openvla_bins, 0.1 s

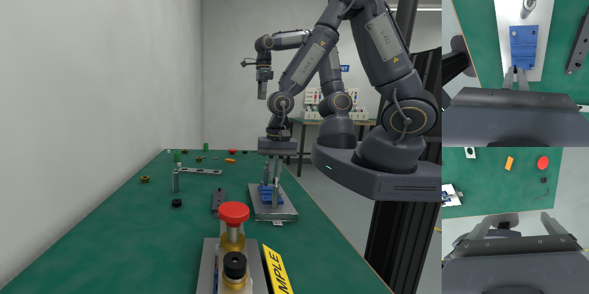R 187 -230 967, -1 97 23, 4 -23 97, 110. L 166 92 654, -1 97 23, -99 -4 13, 8. Base. Camera 314, 1 -97 -23

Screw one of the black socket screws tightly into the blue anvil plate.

128 128 128 128 128 128 255 128 129 129 128 128 128 0 128 128 128
